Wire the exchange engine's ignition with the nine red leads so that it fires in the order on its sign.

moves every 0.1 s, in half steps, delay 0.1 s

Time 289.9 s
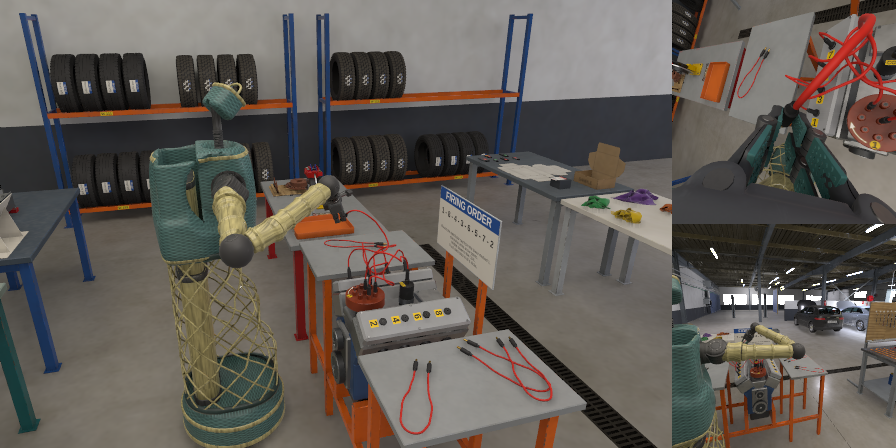C522 R498686744520578559521556420015e408673626

R489498382488484470500
R492508391488484470500
R493530404488484470500
R493556412485482470500
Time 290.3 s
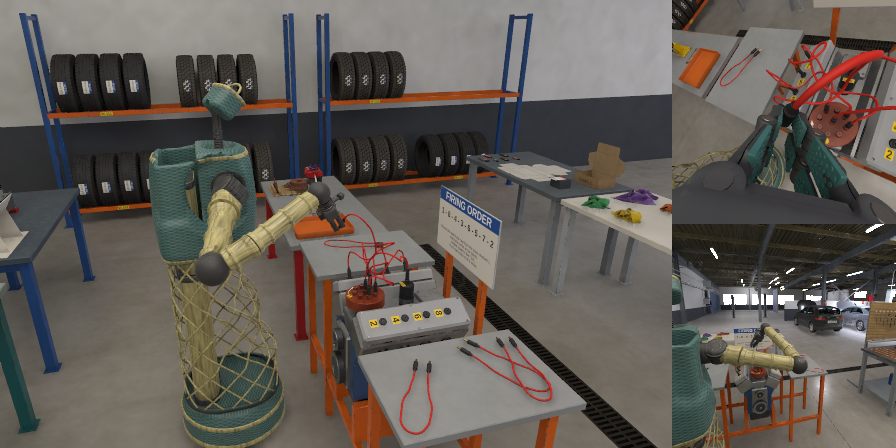C522 R495687717532576556544540420015e382692627

R491580425485484470500
R494594436485486470500e412562527
R499600448485486473500e420558527
R503596460485488476500e439546526
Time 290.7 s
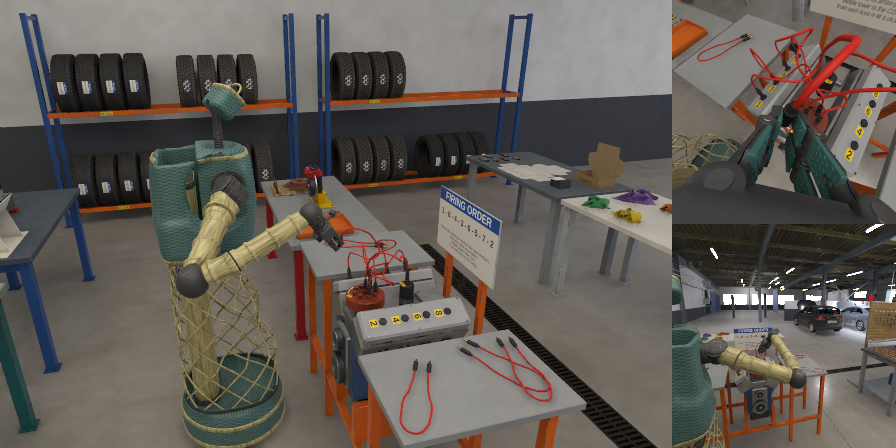C522 R494702703541574554559523423015e367703630

R512588480489490480500e460532519
R520580500492492486500e481520510
R529570519493496490500e507508502
R538566533496498493500e524502496
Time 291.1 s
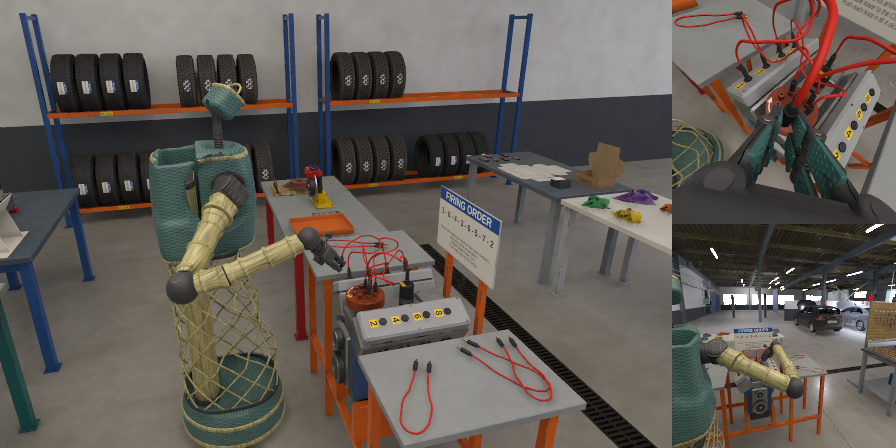C522 R496722698547572552568508427015e359710634

R539562540497498494500e537496492
R539558540497498494500e543494492
R535550536e538496494
R526540530499500496500e533496496
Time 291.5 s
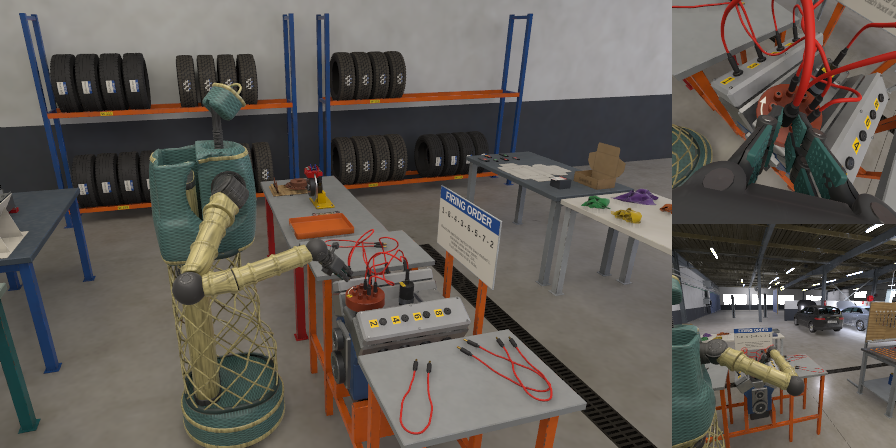C522 R505736706549571550570502429015e366710633

R518528521e524496496
R510516513499500499500e514498497
R506504506
hold
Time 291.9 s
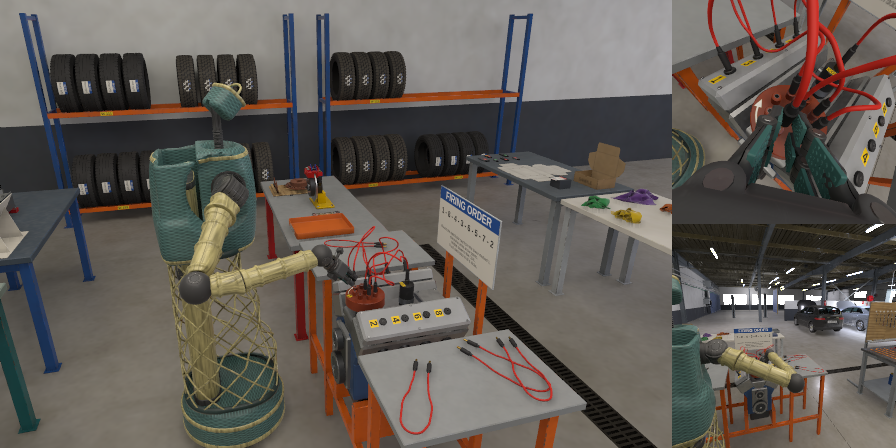C522 R509743710550571550570500429015e371709632

R500500503
hold
hold
R500498500
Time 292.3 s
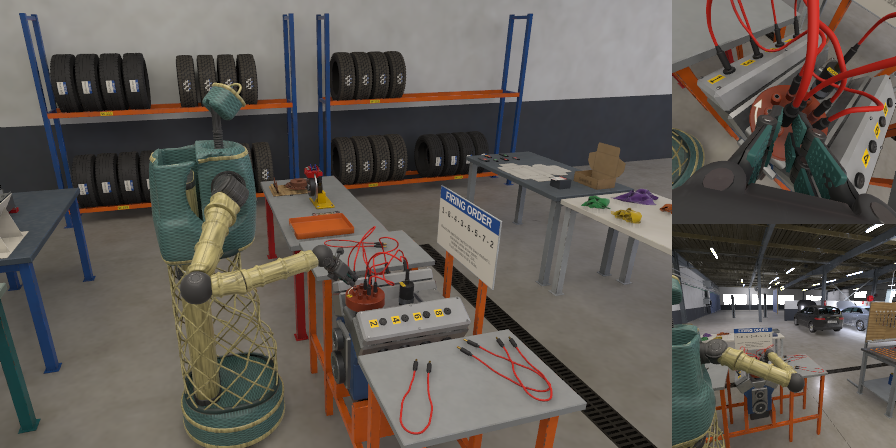C522 R510743711550571550570500429015e372709632

hold
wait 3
R499506501
R499516501
R499522501
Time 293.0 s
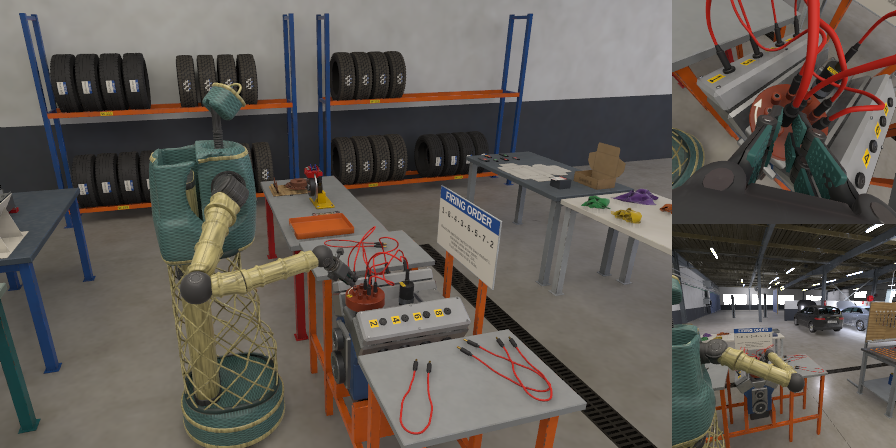C522 R509744710550571550570500429015e372708632

R500524503
R499522504e497508503
R497520503e499508504
R500512503e501504501
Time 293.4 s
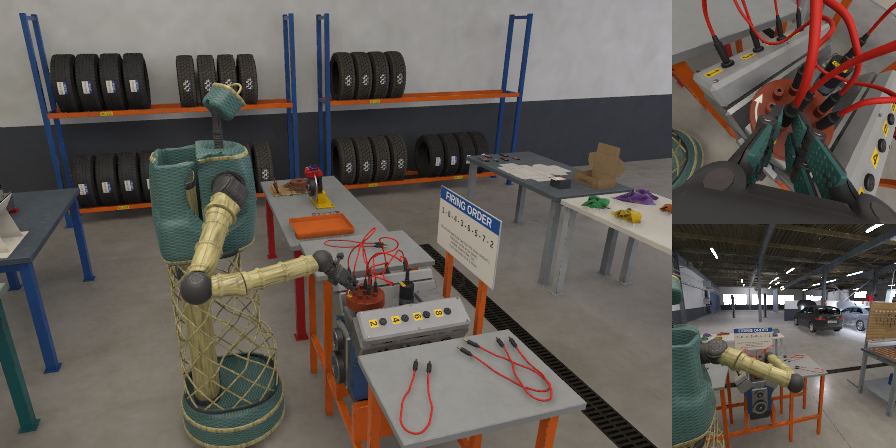C522 R509750711550571550570500429015e371710632

R501506504e506500500
R503504506e506500500
R504504504e506500500
R503504503e506498500
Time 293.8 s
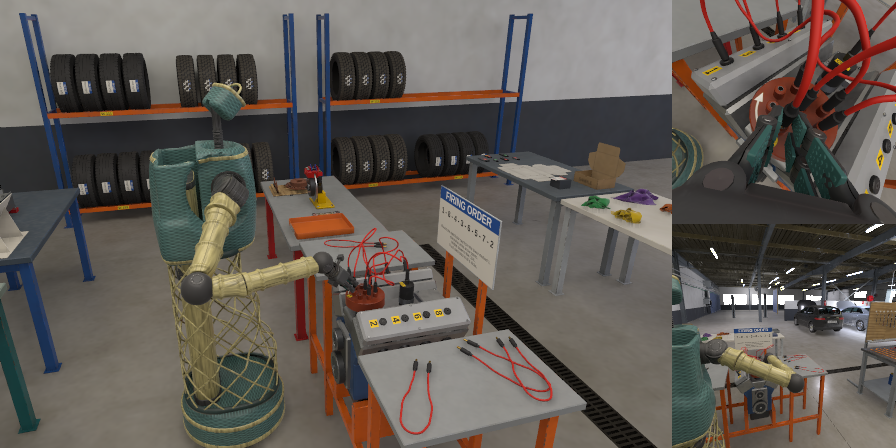C522 R510751712550571550570500429015e372709632

R500506503e501502501
R499508501
R499512499
R500512500
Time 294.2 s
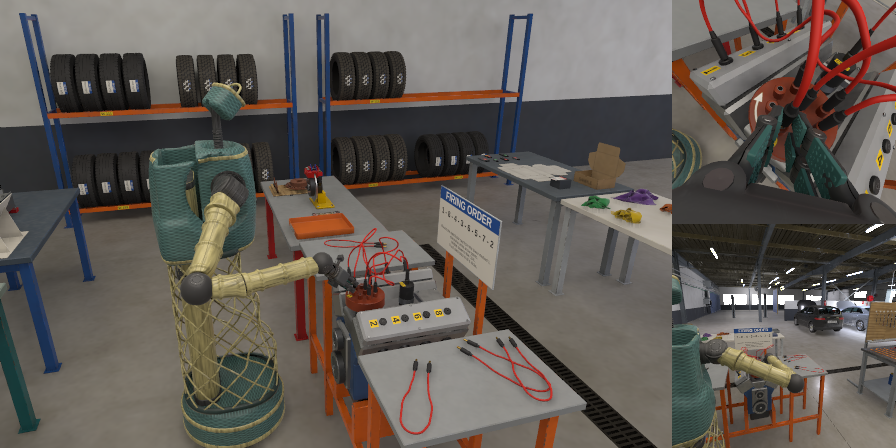C522 R510752711551570550570500429015e372710633

hold
R499506501
hold
hold
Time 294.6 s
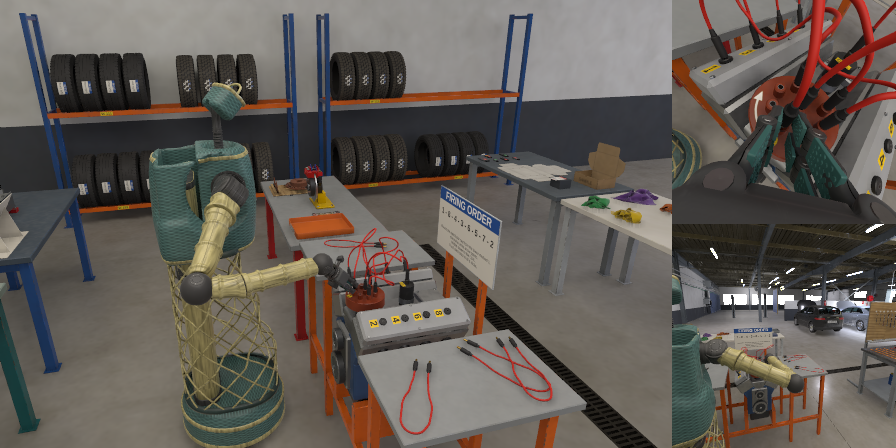C522 R510753711551570550570499429015e372710633

R500518500501500501500
R500530500
R500534500503500500500e496510504
R500534500500500500500e496512504
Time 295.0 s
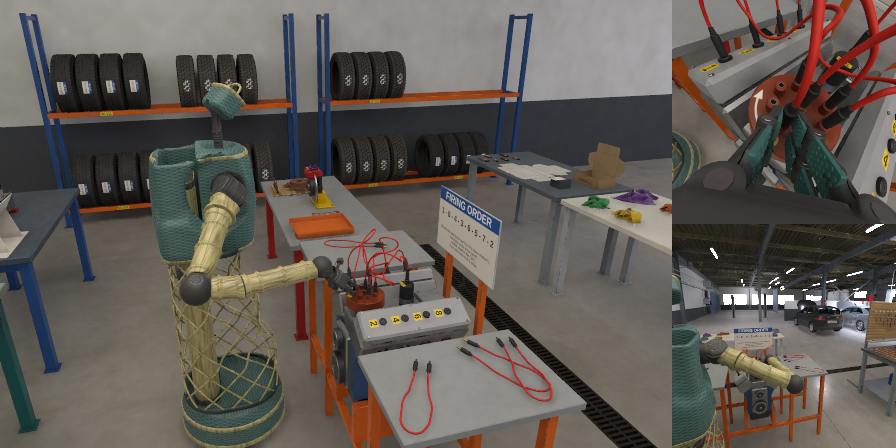C522 R510755711552568552570500429015e370711633

R499538501494500500500e499510504
R497542503490500501500e504500499
R499542501493500510500
R500540500497500517500
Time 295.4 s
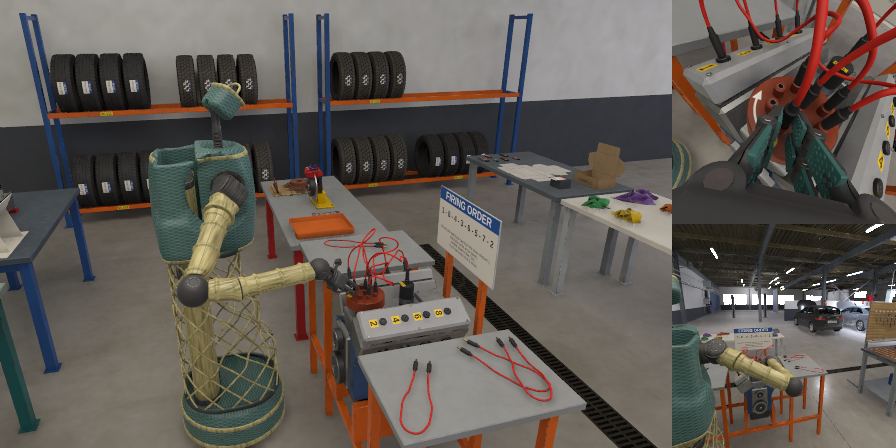C522 R510755712556565551570496429015e368714635

R501540499501498518500
R500534497504498513500
R497532497500500506500
R496532499494502500500
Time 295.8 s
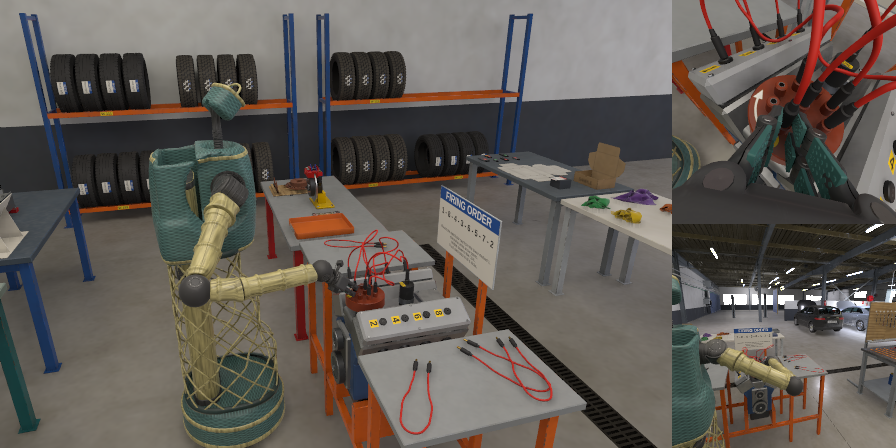C522 R510756712553566554571502429015e370713634

R496530499490502501500
R494530500487500504500
R497528500489500511500
R499528499491500517500e530482491
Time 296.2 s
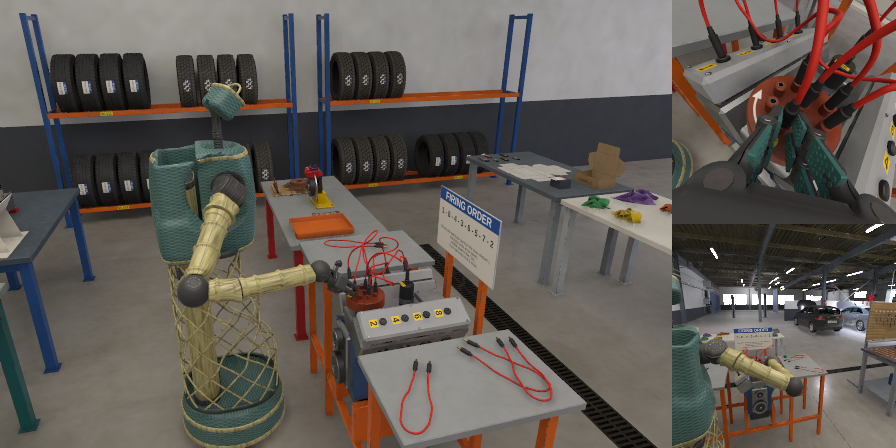C522 R510756712555565552570498429015e369713634

R500530497497500517500
R499530496503500511500
R497530497501500504500
R494528497496502501500
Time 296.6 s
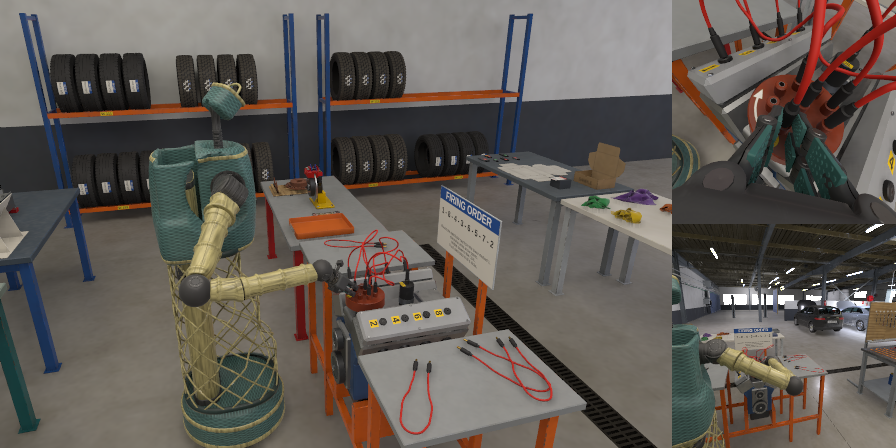C522 R510756712553565554571501429015e369713634

R496516499491502506500
R497502500489500511500
R499494501490500513500
R499488501
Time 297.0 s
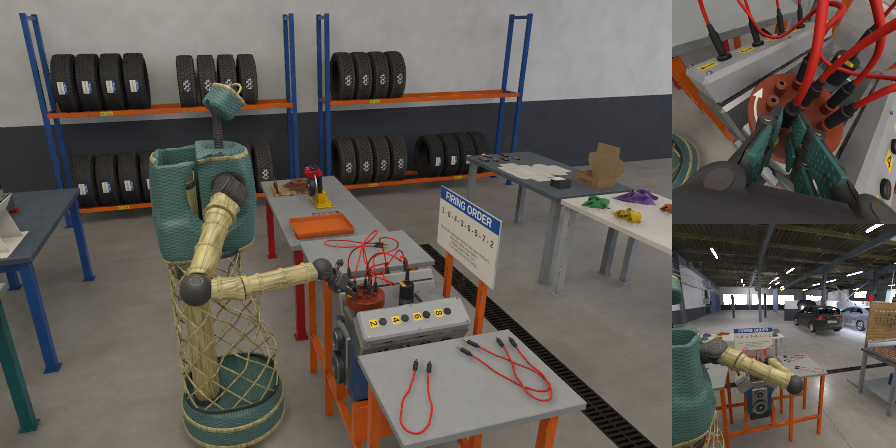C522 R510756712551570550570500429015e372710632

R499488501499500501500
hold
hold
R497490500501500499513
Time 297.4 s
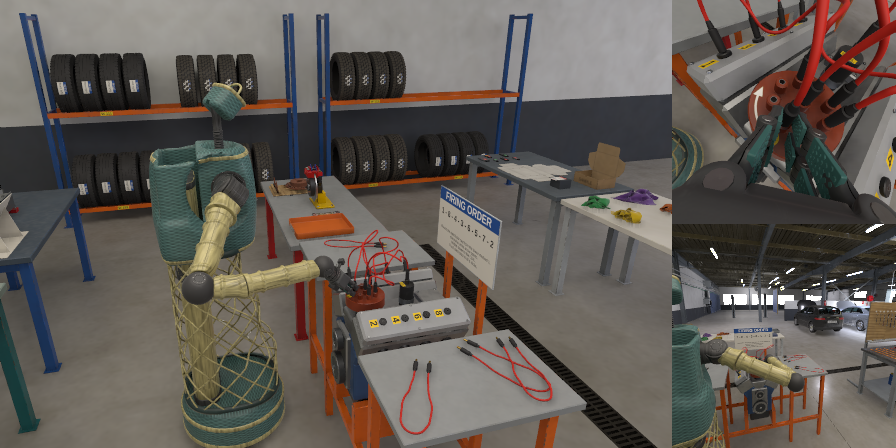C522 R510756712549571550570501429015e373709632

Re493508504
hold
hold
hold
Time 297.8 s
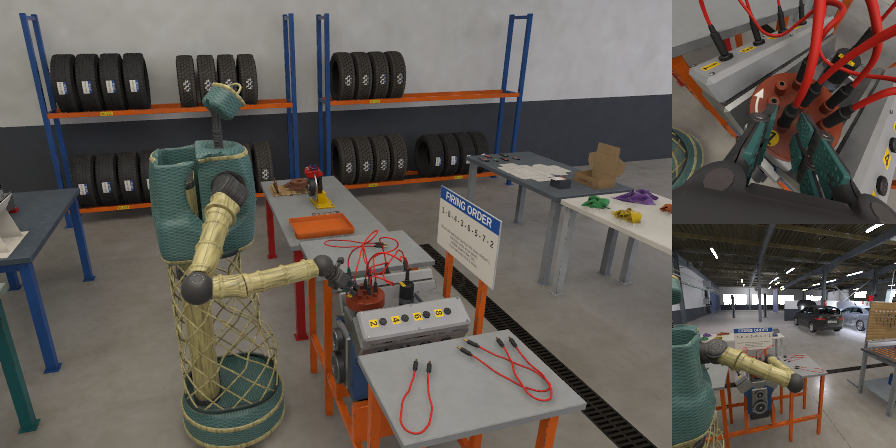C522 R510754711550571550570501429028e372709632

hold
hold
hold
hold
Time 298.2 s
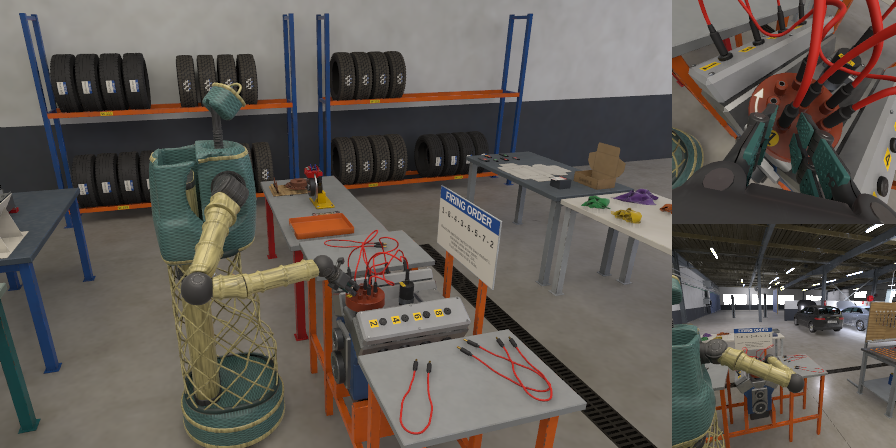C522 R510755711550571550570501429028e372710632

R501500501
hold
R500500503
hold
hold
